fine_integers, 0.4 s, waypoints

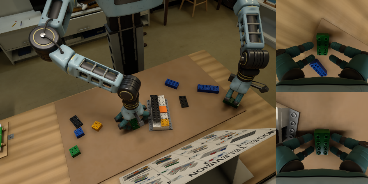R 480 -182 9, 0 0 -100, 7 -100 0, 39, tips 19 -28 112, 19 28 112, -19 27 112, -19 -28 112. L 563 256 35, 0 0 -100, 49 -87 0, 35, tips 19 26 110, 19 -26 110, -19 -26 110, -19 26 110. Base. Camera 879 -294 682, -62 22 -75, 39 92 -5
47983,-18237,904,31357,1027,-32,3895,1856,-2755,11182,1857,2760,11192,-1857,2741,11195,-1857,-2774,11206,56327,25587,3542,-30400,-7902,-24,3494,1878,2556,10984,1857,-2558,11011,-1857,-2560,11010,-1857,2594,11024,0,0,0

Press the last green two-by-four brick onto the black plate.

47977,-18218,653,31444,1027,-40,3870,1855,-2761,11188,1857,2770,11203,-1857,2752,11206,-1857,-2782,11217,56316,25568,3551,-30400,-7902,-18,3527,1878,2553,10977,1857,-2586,11021,-1857,-2587,11021,-1857,2625,11035,3,1,0
